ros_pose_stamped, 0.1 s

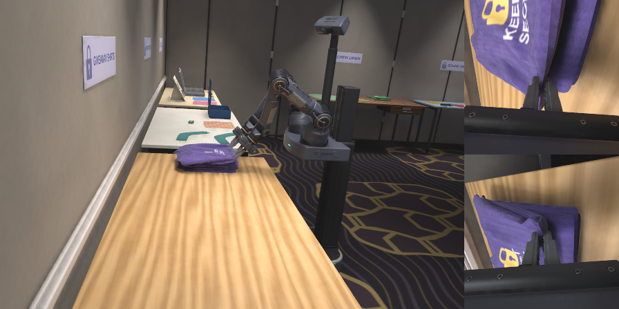R 514 -76 95, 65 0 -76, -76 -3 -65, 6. L 510 141 96, 65 -1 -76, -76 -2 -65, 7. Base. Camera 796 2220 718, -12 -95 -28, -99 11 8
right_pose: {position: {x: 0.5142, y: -0.0762, z: 0.0948}, orientation: {x: -0.672, y: 0.655, z: -0.248, w: 0.241}}
right_gripper: {position: 0.0063}
left_pose: {position: {x: 0.5105, y: 0.1408, z: 0.0963}, orientation: {x: -0.669, y: 0.657, z: -0.251, w: 0.242}}
left_gripper: {position: 0.0073}
base: {forward: 0.0000, left: 0.0000, turn_left: 0.000}

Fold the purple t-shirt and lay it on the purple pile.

right_pose: {position: {x: 0.5060, y: -0.0763, z: 0.0852}, orientation: {x: -0.672, y: 0.656, z: -0.246, w: 0.238}}
right_gripper: {position: 0.0041}
left_pose: {position: {x: 0.5024, y: 0.1407, z: 0.0867}, orientation: {x: -0.671, y: 0.659, z: -0.243, w: 0.236}}
left_gripper: {position: 0.0064}
base: {forward: 0.0000, left: -0.0001, turn_left: 0.000}
